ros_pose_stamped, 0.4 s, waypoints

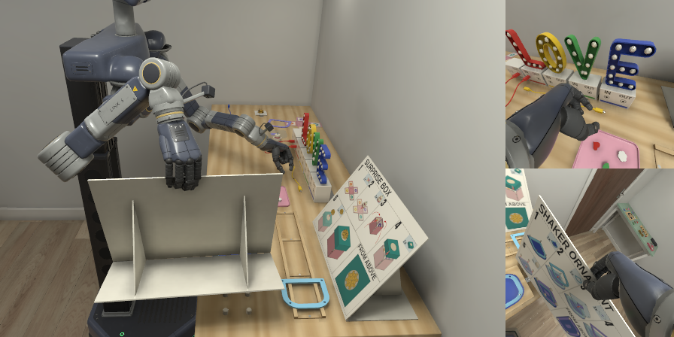R 266 -568 1221, -5 9 -99, 46 -88 -11, 0, tips 18 47 122, 20 59 125, 5 54 124, -12 48 119, -28 54 110. L 587 -9 952, 34 -45 -83, -79 -61 0, 15, tips 15 -25 125, 15 -68 125, 6 -44 75, -10 -40 66, -21 -39 59. Base. Camera 346 -1327 1667, 7 88 -47, 100 -6 4
right_pose: {position: {x: 0.2655, y: -0.5682, z: 1.2210}, orientation: {x: -0.970, y: -0.238, z: 0.014, w: 0.052}}
right_gripper: {position: 0.0000}
right_thumb: {thumb_x: 0.0182, thumb_y: 0.0466, thumb_z: 0.1222}
right_index: {index_x: 0.0201, index_y: 0.0591, index_z: 0.1255}
right_middle: {middle_x: 0.0048, middle_y: 0.0535, middle_z: 0.1244}
right_ring: {ring_x: -0.0116, ring_y: 0.0482, ring_z: 0.1194}
right_little: {little_x: -0.0280, little_y: 0.0537, little_z: 0.1096}
left_pose: {position: {x: 0.5874, y: -0.0094, z: 0.9520}, orientation: {x: 0.857, y: -0.422, z: 0.264, w: 0.132}}
left_gripper: {position: 0.0155}
left_thumb: {thumb_x: 0.0148, thumb_y: -0.0253, thumb_z: 0.1246}
left_index: {index_x: 0.0154, index_y: -0.0679, index_z: 0.1252}
left_middle: {middle_x: 0.0064, middle_y: -0.0437, middle_z: 0.0747}
left_ring: {ring_x: -0.0097, ring_y: -0.0402, ring_z: 0.0659}
left_little: {little_x: -0.0212, little_y: -0.0389, little_z: 0.0594}
base: {forward: 0.0000, left: 0.0000, turn_left: 0.000}

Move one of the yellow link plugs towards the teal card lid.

right_pose: {position: {x: 0.2656, y: -0.5681, z: 1.2218}, orientation: {x: -0.970, y: -0.238, z: 0.014, w: 0.052}}
right_thumb: {thumb_x: 0.0112, thumb_y: 0.0759, thumb_z: 0.1040}
right_index: {index_x: 0.0192, index_y: 0.0313, index_z: 0.1115}
right_middle: {middle_x: 0.0050, middle_y: 0.0434, middle_z: 0.1185}
right_ring: {ring_x: -0.0118, ring_y: 0.0462, ring_z: 0.1179}
right_little: {little_x: -0.0275, little_y: 0.0532, little_z: 0.1096}
left_pose: {position: {x: 0.6407, y: -0.0117, z: 0.8998}, orientation: {x: 0.856, y: -0.427, z: 0.259, w: 0.131}}
left_gripper: {position: 0.0156}
left_thumb: {thumb_x: 0.0150, thumb_y: -0.0252, thumb_z: 0.1246}
left_index: {index_x: 0.0149, index_y: -0.0681, index_z: 0.1252}
left_middle: {middle_x: 0.0064, middle_y: -0.0436, middle_z: 0.0747}
left_ring: {ring_x: -0.0097, ring_y: -0.0402, ring_z: 0.0660}
left_little: {little_x: -0.0209, little_y: -0.0388, little_z: 0.0595}
